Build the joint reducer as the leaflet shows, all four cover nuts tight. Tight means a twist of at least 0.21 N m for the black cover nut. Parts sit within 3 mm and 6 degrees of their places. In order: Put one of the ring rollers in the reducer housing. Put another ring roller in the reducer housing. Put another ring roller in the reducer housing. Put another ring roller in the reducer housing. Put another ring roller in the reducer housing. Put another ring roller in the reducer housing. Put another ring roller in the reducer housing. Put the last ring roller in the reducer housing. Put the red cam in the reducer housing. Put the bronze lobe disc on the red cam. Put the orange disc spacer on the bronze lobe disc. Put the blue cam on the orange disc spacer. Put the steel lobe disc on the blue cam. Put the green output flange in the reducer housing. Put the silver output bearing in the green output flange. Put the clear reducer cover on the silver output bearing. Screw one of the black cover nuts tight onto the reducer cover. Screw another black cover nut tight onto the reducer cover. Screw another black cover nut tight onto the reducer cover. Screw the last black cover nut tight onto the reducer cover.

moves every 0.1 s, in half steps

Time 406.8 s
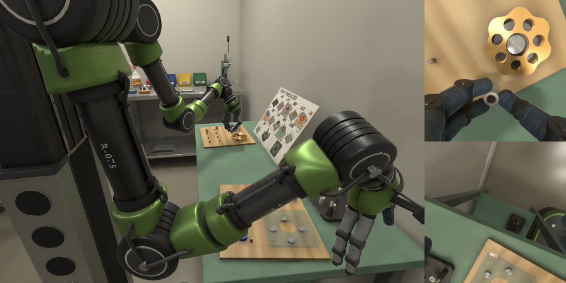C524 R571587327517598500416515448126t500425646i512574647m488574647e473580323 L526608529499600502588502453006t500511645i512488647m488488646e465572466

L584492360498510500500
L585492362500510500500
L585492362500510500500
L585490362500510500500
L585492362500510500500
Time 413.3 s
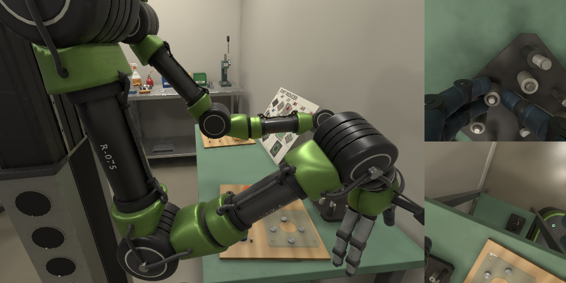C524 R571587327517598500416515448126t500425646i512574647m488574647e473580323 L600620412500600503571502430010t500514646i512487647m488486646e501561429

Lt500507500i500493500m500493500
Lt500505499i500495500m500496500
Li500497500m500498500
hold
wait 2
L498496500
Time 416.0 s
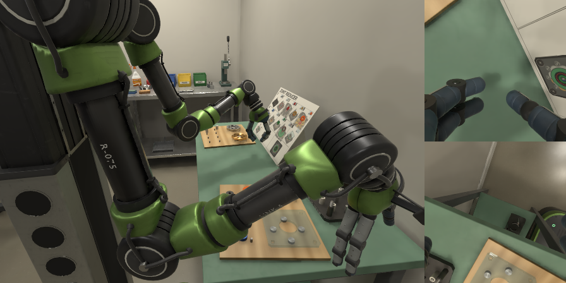C524 R571587327517598500416515448126t500425646i512574647m488574647e473580323 L550608499501600500588500452021t500520645i512482647m488481646e470575454

L414502646502488500500
L414502646502488500500
L414502646500486500500
L412504644500486500500
L412502644500486500500
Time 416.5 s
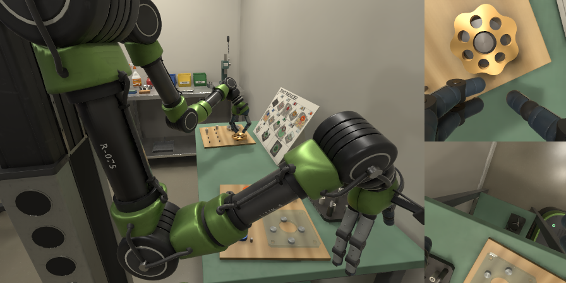C524 R571587327517598500416515448126t500425646i512574647m488574647e473580323 L532609531501600500592499461021t500520645i512482647m488481646e467572466

L412502644500486500500
L414502644500486502500
L414502644502486502500
L414502644502488500500
L412500644502488500500
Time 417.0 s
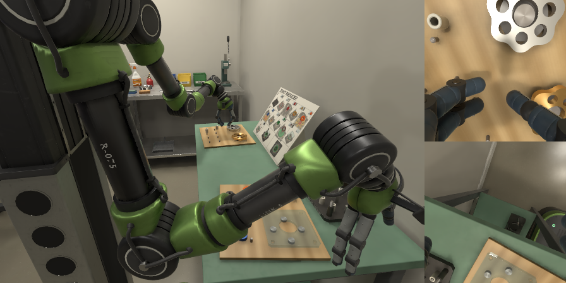C524 R571587327517598500416515448126t500425646i512574647m488574647e473580323 L514611562501600499595499470021t500520645i512482647m488481646e465562485

L421500630502488500500
L435498603502490500500
L457498567
L476496534502496500500
L489496513
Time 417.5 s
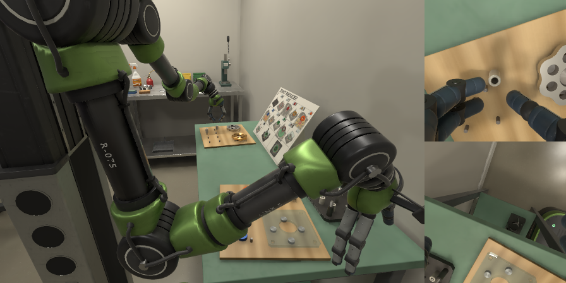C524 R571587327517598500416515448126t500425646i512574647m488574647e473580323 L504611579501600500597499475021t500520645i512482647m488481646e463550501

hold
hold
hold
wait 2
L500498496
L502496494
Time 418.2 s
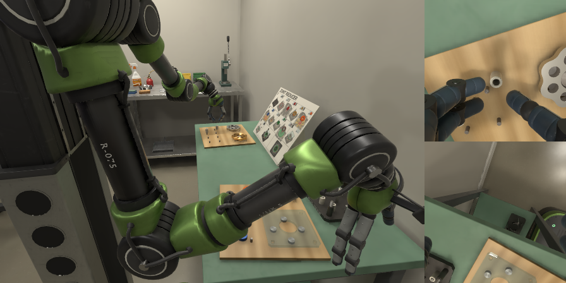C524 R571587327517598500416515448126t500425646i512574647m488574647e473580323 L504611580501600500597499475021t500520645i512482647m488481646e462550501

hold
hold
L498498496
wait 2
L500502500500500502500
L502508502
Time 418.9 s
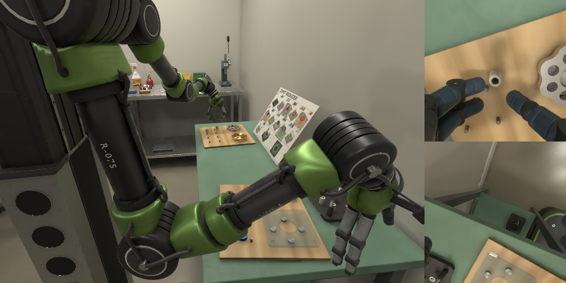C524 R571587327517598500416515448126t500425646i512574647m488574647e473580323 L504611579501600500597499475021t500520645i512482647m488481646e463550500

L504520502
L502530500
L500538498500500500500
L498540496
L498532498
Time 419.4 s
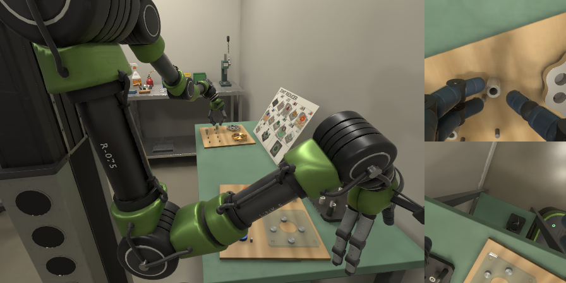C524 R571587327517598500416515448126t500425646i512574647m488574647e473580323 L504618580500600500597500475021t500520645i512482647m488481646e464548502

L498520498
L498508498
hold
hold
hold
Lt500496500i500504500m500504500
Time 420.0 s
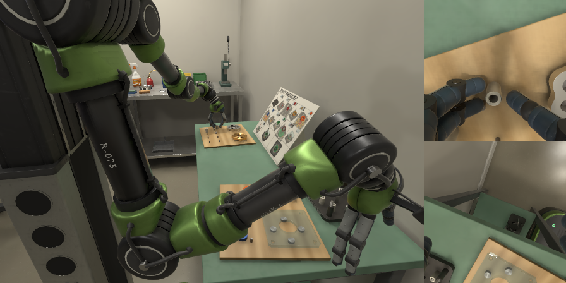C524 R571587327517598500416515448126t500425646i512574647m488574647e473580323 L504621580500600500597500475021t500520645i512482647m488481646e464547503

Li500505500
Lt500496500i500505500m500505500
Lt500496500i500505500m500505500
Lt500496500i500505500m500505500
Lt500496500i500505500m500505500
